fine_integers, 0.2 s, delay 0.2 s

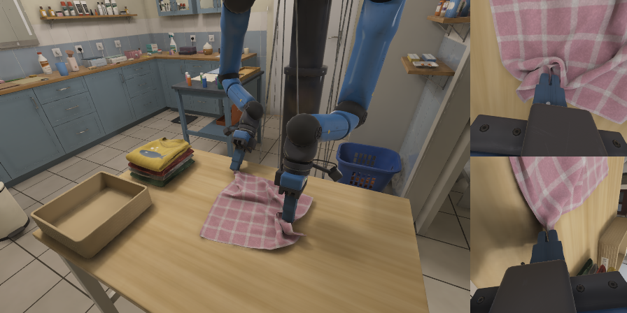R 337 -150 826, 74 -6 -67, 67 -6 74, 3. L 511 73 839, 27 -2 -96, -96 8 -28, 3. Base. Camera 942 127 1284, -77 -35 -53, -39 92 -5
33706,-15007,82570,17849,16454,7344,286,51069,7314,83860,-19924,21572,-3031,253,0,0,0

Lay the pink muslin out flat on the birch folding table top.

33730,-15008,82568,17847,16458,7345,376,50985,6545,82866,-20276,21959,-2304,333,-2,-7,-1
